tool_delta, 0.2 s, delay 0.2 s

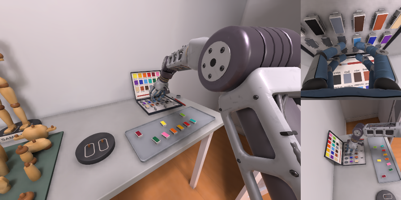R 37 266 656, -28 90 34, -88 -10 -46, 24, tips 18 -20 147, 18 20 143, -18 20 146, -18 -20 146. Base. Head 18 24. Camera 304, 0 40 92, 100 0 0

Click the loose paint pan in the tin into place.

R499499482502501499502t500499500i500502507m500500500r500501500 B500500500
